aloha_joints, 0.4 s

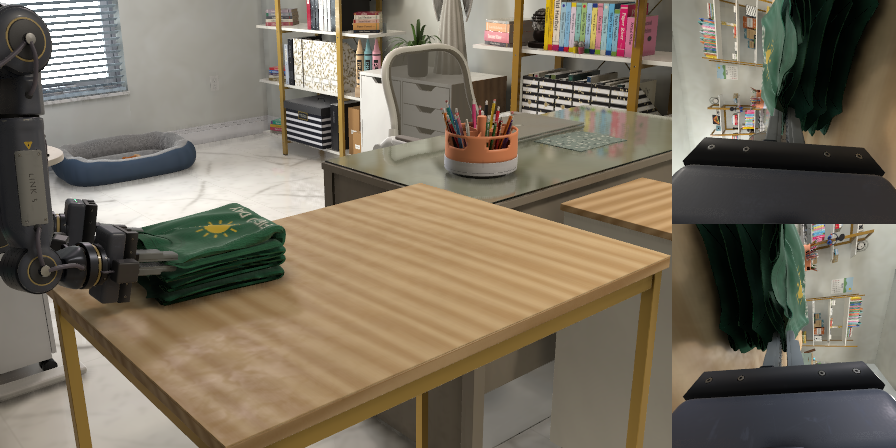R joints -33 76 -28 124 9 -84 -77, 523 -83 75, 95 19 -23, 24 -1 97, 7. L joints -27 73 -16 123 14 -85 -89, 519 69 74, 97 -13 -23, -23 -2 -97, 6. Torso joints 541. Base. Camera 139 -1238 531, 49 81 -32, 85 -53 -3
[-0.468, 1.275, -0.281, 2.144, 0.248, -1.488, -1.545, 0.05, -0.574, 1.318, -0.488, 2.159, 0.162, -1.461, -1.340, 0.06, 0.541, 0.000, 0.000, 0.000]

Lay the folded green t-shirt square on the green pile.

[-0.474, 1.256, -0.276, 2.152, 0.252, -1.465, -1.547, 0.19, -0.577, 1.301, -0.496, 2.163, 0.151, -1.440, -1.340, 0.21, 0.541, 0.000, 0.000, 0.000]
